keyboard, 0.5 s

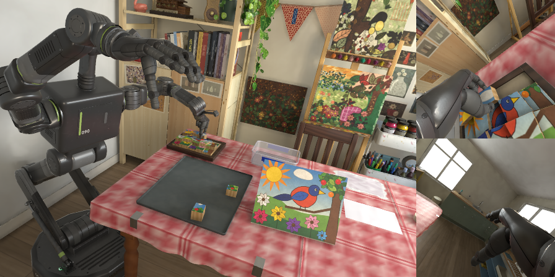R -46 151 546, 56 77 -31, 70 -63 -32, 96, tips 15 -12 123, 21 106 124, 4 106 125, -13 107 122, -28 104 102. L 49 648 1490, 0 100 -1, -35 -1 -94, 21, tips 15 -22 125, 15 -70 125, 7 -45 63, -10 -43 56, -22 -42 51. Base. Camera 702, 5 41 91, 99 -12 0

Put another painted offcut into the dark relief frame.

L> f6 x15
